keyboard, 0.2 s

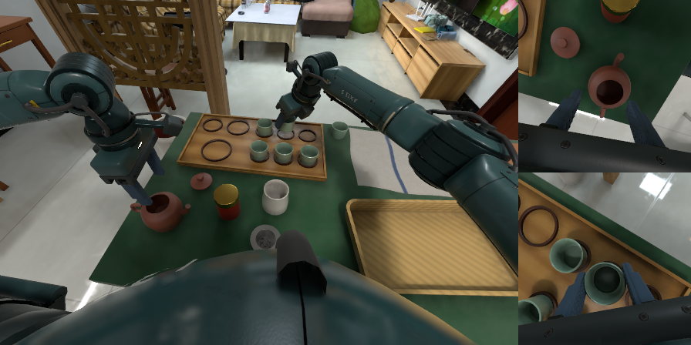R 83 399 545, -24 91 34, 80 -1 60, 50. L -217 341 256, 2 100 0, -3 0 -100, 65. Base. Head 8 50. Camera 459, 0 76 64, 100 0 0

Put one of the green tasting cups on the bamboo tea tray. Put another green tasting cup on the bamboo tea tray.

R> f3 x2 L> a4 s8 e1
